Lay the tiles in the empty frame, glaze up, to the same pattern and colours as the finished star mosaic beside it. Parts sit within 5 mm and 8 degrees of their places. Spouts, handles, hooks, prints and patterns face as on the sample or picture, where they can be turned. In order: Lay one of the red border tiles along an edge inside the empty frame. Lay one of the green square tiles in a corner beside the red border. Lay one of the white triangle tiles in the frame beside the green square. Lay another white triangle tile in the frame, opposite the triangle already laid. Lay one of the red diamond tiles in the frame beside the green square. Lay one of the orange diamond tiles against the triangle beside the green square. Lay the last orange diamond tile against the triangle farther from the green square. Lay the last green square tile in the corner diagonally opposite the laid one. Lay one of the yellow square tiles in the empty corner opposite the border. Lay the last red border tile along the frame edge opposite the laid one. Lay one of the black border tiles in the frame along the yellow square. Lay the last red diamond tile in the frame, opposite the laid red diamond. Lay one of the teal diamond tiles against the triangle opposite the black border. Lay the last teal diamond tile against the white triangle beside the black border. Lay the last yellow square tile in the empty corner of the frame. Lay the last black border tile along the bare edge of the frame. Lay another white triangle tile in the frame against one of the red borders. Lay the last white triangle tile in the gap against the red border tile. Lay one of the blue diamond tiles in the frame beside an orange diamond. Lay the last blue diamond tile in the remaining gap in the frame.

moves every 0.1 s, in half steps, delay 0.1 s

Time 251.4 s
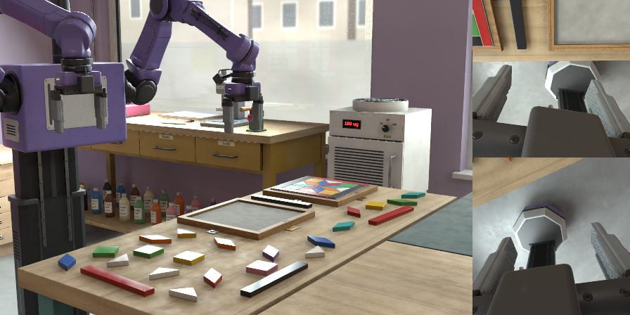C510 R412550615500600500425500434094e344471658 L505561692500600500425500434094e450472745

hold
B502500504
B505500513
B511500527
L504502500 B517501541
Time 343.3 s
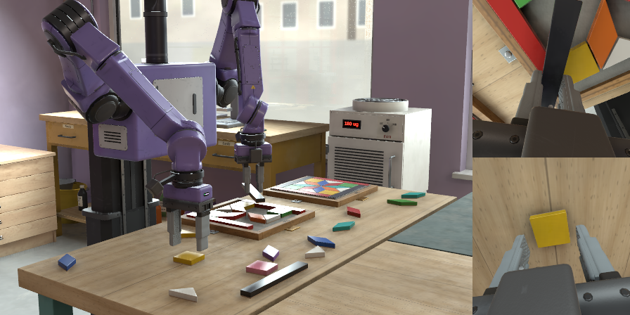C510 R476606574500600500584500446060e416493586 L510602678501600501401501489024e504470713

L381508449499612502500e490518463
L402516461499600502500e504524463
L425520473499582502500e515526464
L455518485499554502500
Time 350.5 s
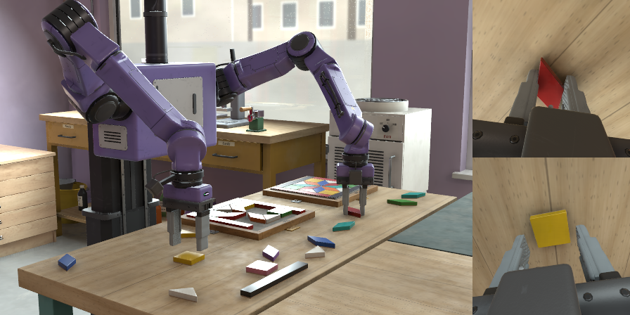C510 R476606574500600500584500446060e416493585 L578614663500600500401500514032e551507724

L496462500500502500500
L475440499500514500500
L448434497500528500500
L414444495500548500500
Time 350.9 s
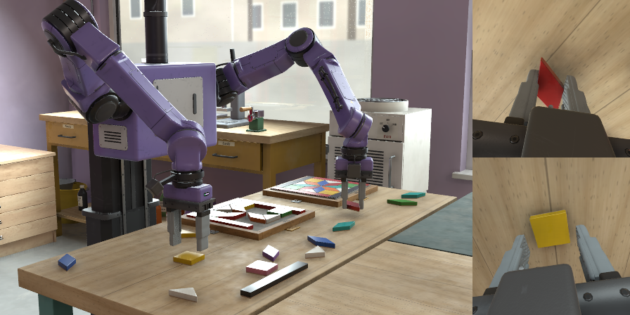C510 R476606574500600500584500446060e416493585 L577608663500600500401500517032e551504725

L386462492500562500500e482460517
L365480491500572500500
L358492491500576500500
L356496490500578500500
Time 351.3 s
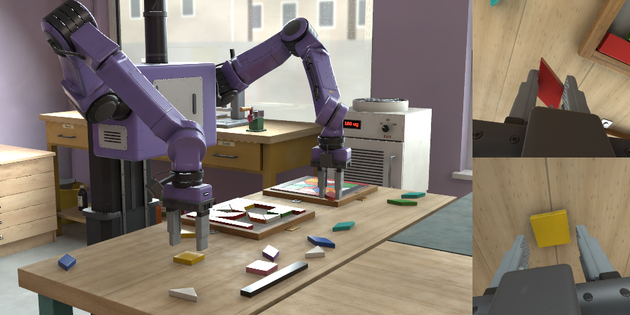C510 R476606574500600500584500446060e416493585 L560602662501600500412501547032e547497728

L354500491501580503500
L354500491501580503500e485490475
L355500492501580503500e485494470
L362506491500578500500e486500461
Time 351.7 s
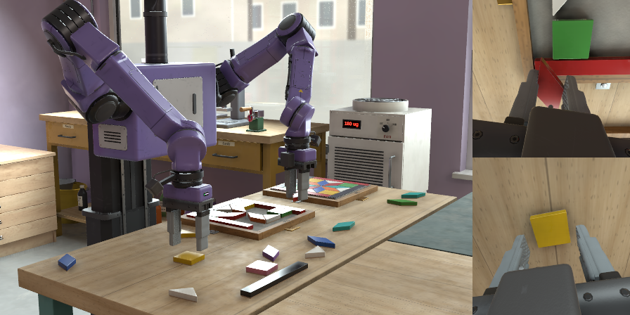C510 R476606574500600500584500446060e416493585 L537602660500600500439500579032e545494725

L376514493500576500500
L401524494500568500500
L428530496499556502500
L457524497499536502500
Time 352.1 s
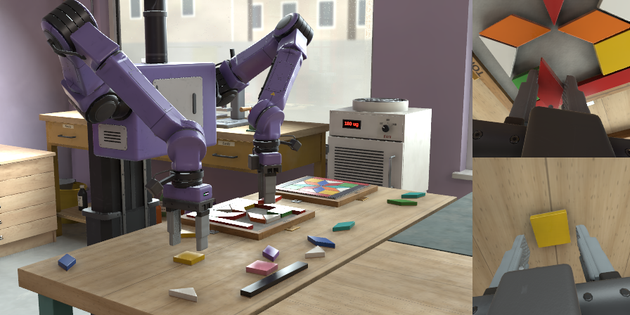C510 R476606574500600500584500446060e416493585 L519604659501600500475500597032e542494719

L479514499499520502500
hold
hold
hold
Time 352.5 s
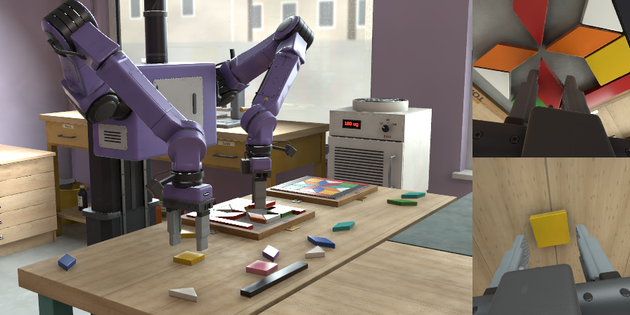C510 R476606574500600500584500446060e416493585 L515607659500600500487500599032e542496716

hold
L500506500
L500512500
L499520502
L499522502
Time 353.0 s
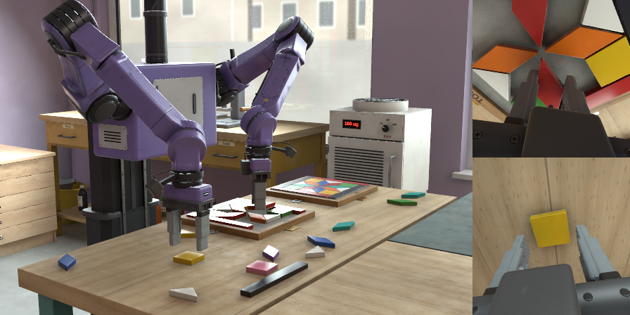C510 R476606574500600500584500446060e416493585 L515608659500600500487500599032e542497715

L499522502
L500516500
L500510500
hold
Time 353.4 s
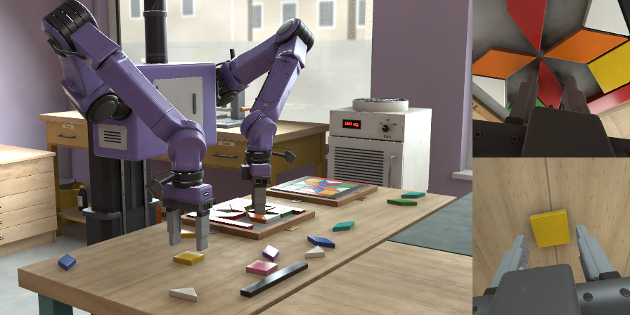C510 R476606574500600500584500446060e416493585 L515611659500600500487500599032e542498714

hold
hold
L500500500500500500510
L500500500500500500506
hold
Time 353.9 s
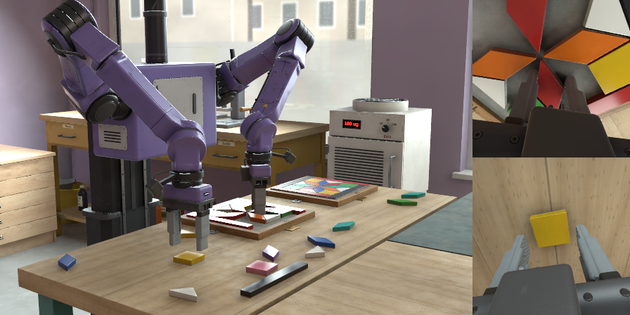C510 R476606574500600500584500446060e416493585 L515611659500600500487500599034e542498713

hold
L502490501
L503472502
L520456510500498500500
L546446521500496500500e516480566
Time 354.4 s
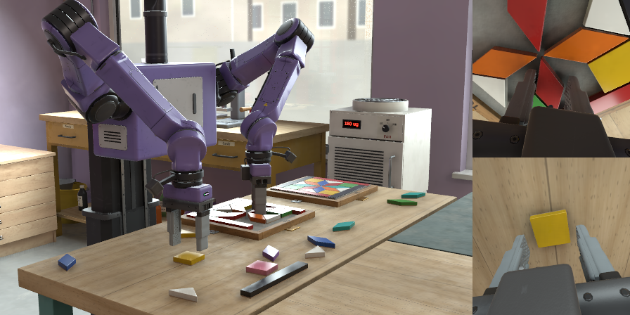C510 R476606574500600500584500446060e416493585 L515610659500600500487500599038e542498714

L579452536500490500507e528488589
L608468549500486500500
L625484560500482500500
L635494563502480501500
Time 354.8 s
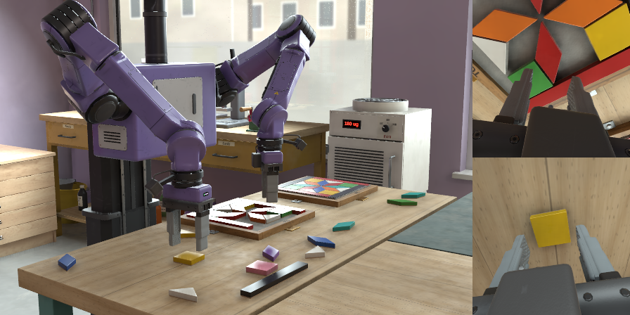C510 R476606574500600500584500446060e416493585 L525602663500600500483500599045e545495726

L637498564500480500500e526520595
L637500564501480498500e522526591
L637502564501480498500
L638502565501480498500
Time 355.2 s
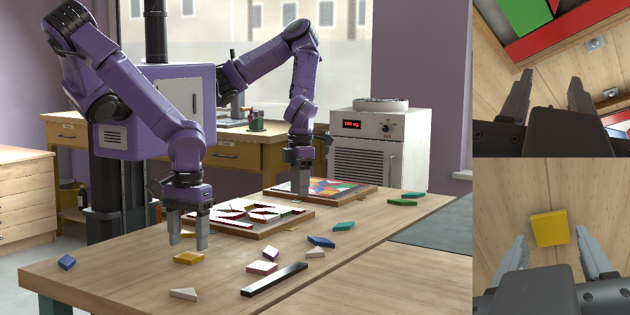C510 R476606574500600500584500446060e416493585 L545602672500600499473500596045e550498741

L640500566500480500500
L639500563500480500500
L639500563501480498500e509532550
L638500565501480498500
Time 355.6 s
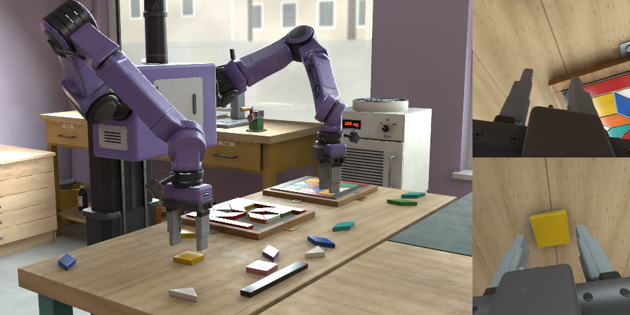C510 R476606574500600500584500446060e416493586 L567602682500600499462500593045e552502752

L638500565501480498500
L640500566501478498500
L641500564501478498500
L639500563501480498500
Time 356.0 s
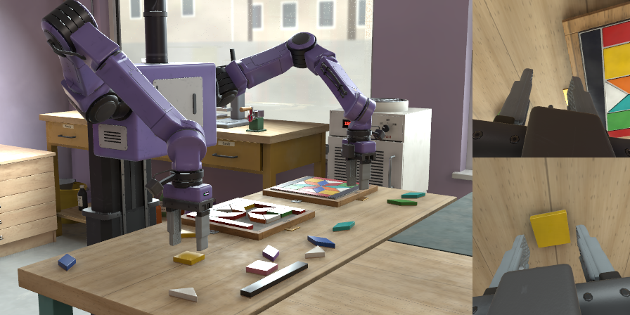C510 R476606574500600500584500446060e416493585 L588602692500600500453500588045e553507758

L639500563500480500500e517542487
L638500562500480500500e518546478
L633504562500480500500e520552468
L626508558501480498500
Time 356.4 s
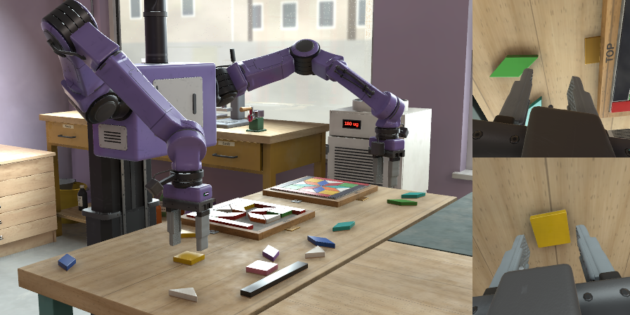C510 R476606574500600500584500446060e416493585 L610602702499600500443500582045e555513756

L608518549501482498500
L583526536501484498500
L554528523499488497500
hold
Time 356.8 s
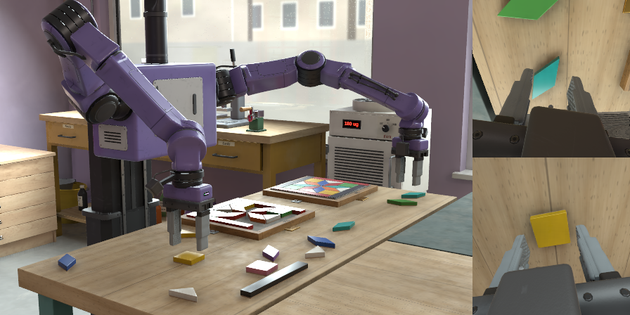C510 R476606574500600500584500446060e416493586 L627604711499600500435499576045e558522749

L512510503
hold
hold
hold
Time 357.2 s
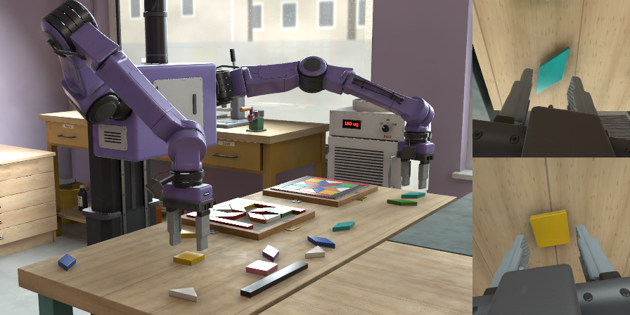C510 R476606574500600500584500446060e416493586 L631606712500600500433500574045e559525747

hold
L500516500
L498528499
L498534499
L498530499
